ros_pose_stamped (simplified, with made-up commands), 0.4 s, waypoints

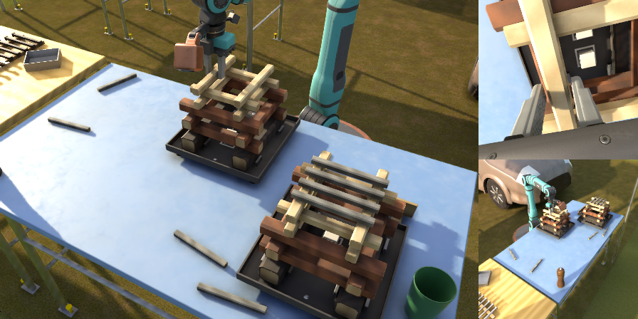R 515 -228 235, 0 0 -100, 7 100 0, 31. Base. Camera 1428 260 849, -67 -30 -68, -41 91 -1
pose: {position: {x: 0.5151, y: -0.2276, z: 0.2353}, orientation: {x: -0.037, y: -0.999, z: -0.001, w: 0.000}}
gripper: {position: 0.0308}
base: {forward: 0.0000, left: 0.0000, turn_left: 0.000}

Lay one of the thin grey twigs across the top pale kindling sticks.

pose: {position: {x: 0.5149, y: -0.2275, z: 0.2435}, orientation: {x: -0.037, y: -0.999, z: 0.002, w: -0.001}}
gripper: {position: 0.0358}
